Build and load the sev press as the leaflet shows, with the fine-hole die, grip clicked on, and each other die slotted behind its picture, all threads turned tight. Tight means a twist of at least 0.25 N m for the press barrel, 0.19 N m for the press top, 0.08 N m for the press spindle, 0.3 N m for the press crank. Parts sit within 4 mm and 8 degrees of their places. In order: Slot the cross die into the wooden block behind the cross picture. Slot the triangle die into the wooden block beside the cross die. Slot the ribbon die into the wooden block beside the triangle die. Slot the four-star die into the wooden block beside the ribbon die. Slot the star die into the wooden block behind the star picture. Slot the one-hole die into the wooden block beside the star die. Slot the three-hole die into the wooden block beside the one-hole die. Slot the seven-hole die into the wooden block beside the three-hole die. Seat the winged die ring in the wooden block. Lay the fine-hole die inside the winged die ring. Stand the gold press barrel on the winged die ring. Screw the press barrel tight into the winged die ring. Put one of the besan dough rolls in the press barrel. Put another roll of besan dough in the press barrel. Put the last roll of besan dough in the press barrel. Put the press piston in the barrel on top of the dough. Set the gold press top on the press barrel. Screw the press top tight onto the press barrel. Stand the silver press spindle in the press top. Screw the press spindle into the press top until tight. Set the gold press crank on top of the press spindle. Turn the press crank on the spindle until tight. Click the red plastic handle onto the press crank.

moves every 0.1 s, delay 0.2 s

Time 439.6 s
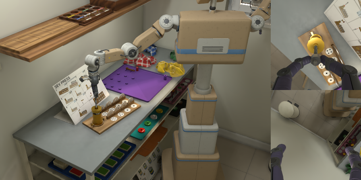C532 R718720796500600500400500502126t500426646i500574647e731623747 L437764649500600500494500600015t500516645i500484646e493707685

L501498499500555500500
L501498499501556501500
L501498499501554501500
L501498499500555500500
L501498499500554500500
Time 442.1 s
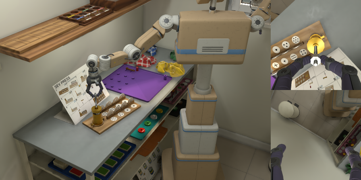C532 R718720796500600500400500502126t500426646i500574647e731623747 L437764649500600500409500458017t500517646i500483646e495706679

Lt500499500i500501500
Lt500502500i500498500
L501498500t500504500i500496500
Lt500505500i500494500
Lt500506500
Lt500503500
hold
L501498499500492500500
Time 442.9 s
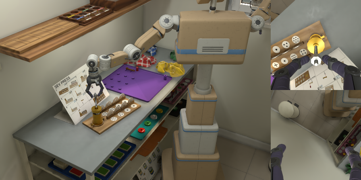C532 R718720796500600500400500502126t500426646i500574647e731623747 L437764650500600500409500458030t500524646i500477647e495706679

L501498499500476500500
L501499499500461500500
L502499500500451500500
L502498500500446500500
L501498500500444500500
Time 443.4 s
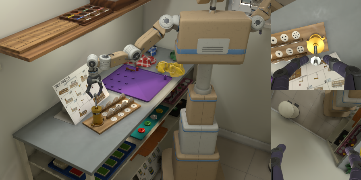C532 R718720796500600500400500502126t500426646i500574647e731623747 L437764649500600500433500425031t500524646i500476647e496708681

L501499499500445500500
L501499499500446500500
L501499499500444500500
L501498500500444500500
L501498500500445500500
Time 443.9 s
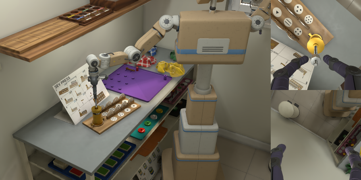C532 R718720796500600500400500502126t500426646i500574647e731623747 L437764649500600500530500405031t500524646i500476647e496711683

L501498499501445500500
L501498499501446500500e492490503
L501499499500444500500
L501499499500444499500
L501498499500445499500
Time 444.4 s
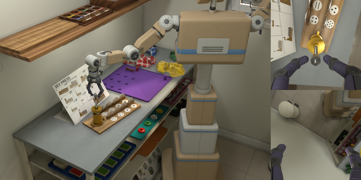C532 R718720796500600500400500502126t500426646i500574647e731623747 L437764650499600501597501477031t500524646i500476647e493707685

L501498500500445500500
L501498500500446500500
L501498499500446499500
L501498499500444499500e495491501
L501498499500444500500e499499501
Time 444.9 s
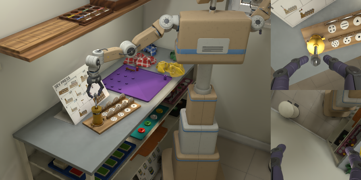C532 R718720796500600500400500502126t500426646i500574647e731623747 L437764650499600500570500571031t500524646i500476647e488700686

L502499499500444500500e501502500
L501499499500445500500e500500500
L501499499500445500500e500501500
L501498499500444500500e500501500
L501498500500445500500e500500500
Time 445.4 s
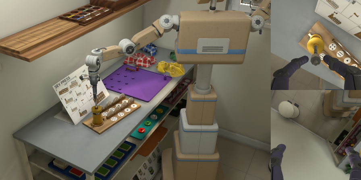C532 R718720796500600500400500502126t500426646i500574647e731623747 L437764649500600500474500597031t500524646i500476647e488700687

L501499500500449500500e500500501
L501499499500459500500
L502499499500472500500
L501498499500487500500
hold
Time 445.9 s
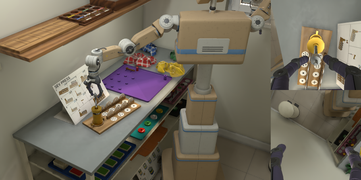C532 R718720796500600500400500502126t500426646i500574647e731623747 L437764649500600500407500538031t500524646i500476647e487699687

hold
hold
Lt500496500i500505500
hold
Lt500496500i500505500
Lt500496500i500505500
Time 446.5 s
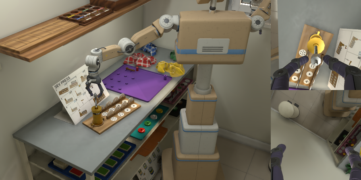C532 R718720796500600500400500502126t500426646i500574647e731623747 L437764649500600500406500535027t500522646i500479647e487698687

Lt500496500i500505500
Lt500496500i500501500
Lt500492497i500514495
Lt500483492i500527487
Lt500476487i500537478
Lt500477488i500535479
Lt500476488i500536479
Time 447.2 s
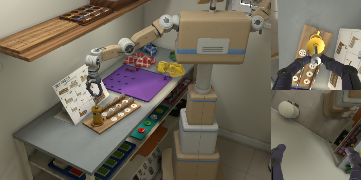C532 R718720796500600500400500502126t500426646i500574647e731623747 L437764649500600500406500535015t500516645i500484646e487698687

hold
L501498499500509501500
L501498499500526501500
L501498499500542500500
L501498499500552500500
L501498499500557500500
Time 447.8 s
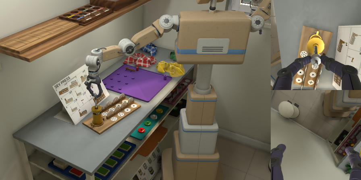C532 R718720796500600500400500502126t500426646i500574647e731623747 L437764649500600500424500565015t500516645i500484646e489701686

L501498499500559501500
L501498499500559501500
L502498499500560500500
L501498499501558500500
L501498499501558500500
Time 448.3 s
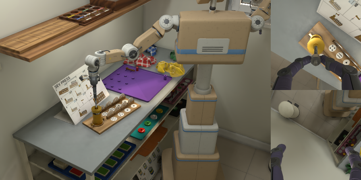C532 R718720796500600500400500502126t500426646i500574647e731623747 L437764649500600499523501597015t500516645i500484646e494709685

L501498499500558501500
L501498499500560501500
L501498499501558500500
L501498499501559500500
L501498500500559500500
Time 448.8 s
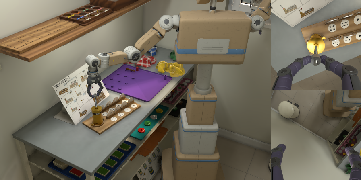C532 R718720796500600500400500502126t500426646i500574647e731623747 L437765649500600499594500535015t500516645i500484646e496710683

L501498500500560500500
L501498500500558500500
L501498500500558500500
L501498500500560500500
L501498500501559500500e499495497
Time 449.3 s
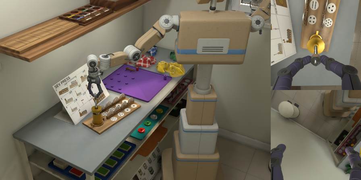C532 R718720796500600500400500502126t500426646i500574647e731623747 L437765649500600499574500432015t500516645i500484646e496707680

L501498499501559500500e500500500
L501498500500558500500e500501501
L501498500499559501500e500500500
L502498500500559501500e501500499
L502498499500555500500e500500500
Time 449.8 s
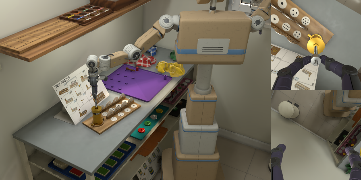C532 R718719796500600500400500502126t500426646i500574647e731623747 L437765650500600500463500407015t500516645i500484646e495706679

L501498499500546500500e500501501
L501497500499530500500
L501497500499513500500
hold
hold
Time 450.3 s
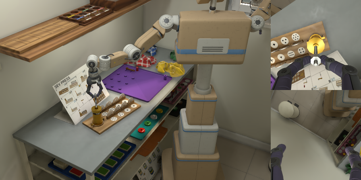C532 R718720796500600500400500502126t500426646i500574647e731623747 L437765649500600500413500451015t500516645i500484646e495706679

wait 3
L501496500
hold
hold
Lt500488495i500520492
Lt500501500i500501500
Lt500502500i500498500
Lt500503500i500496500
Lt500505500i500494499
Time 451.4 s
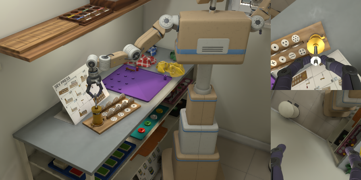C532 R718720796500600500400500502126t500426646i500574647e731623747 L437764650500600500412500452019t500518646i500482647e495706679

Lt500506500
Lt500503500
hold
L502498500501499500500
L503498500501497500500
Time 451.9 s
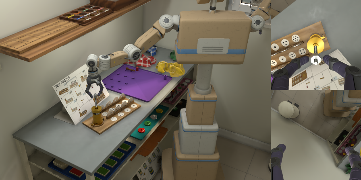C532 R718720796500600500400500502126t500426646i500574647e731623747 L437764650500600499412500452031t500524646i500477646e495705679

L503498499500487500500
L502498499500472500500
L501499500500458500500
L501499499500448500500
L502499499500443500500
